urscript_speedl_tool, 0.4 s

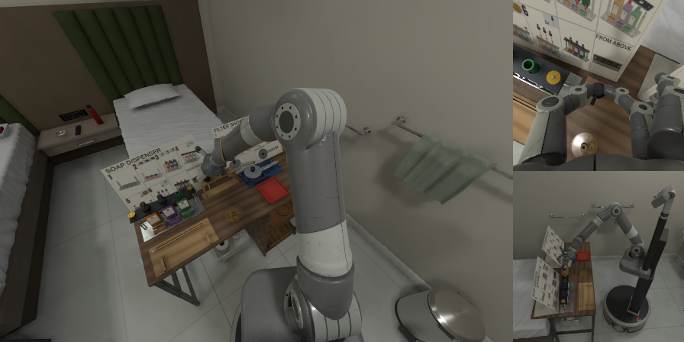R -247 660 586, -48 83 30, 53 0 85, 14, tips 0 -19 175, 30 103 172, 0 18 177, -30 104 172. Base. Camera 822, 0 74 68, 100 0 0

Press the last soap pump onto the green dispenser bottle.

speedl(in_tool([0.094, 0.001, -0.139, 0.00, 0.00, 0.00]), a=5)
rq_move(255)
set_thumb([0.000, 0.000, 0.000])
set_index([0.000, -0.011, 0.004])
set_middle([0.000, 0.000, 0.000])
set_ring([0.000, -0.015, 0.006])
set_base([0.000, 0.000, 0.000])
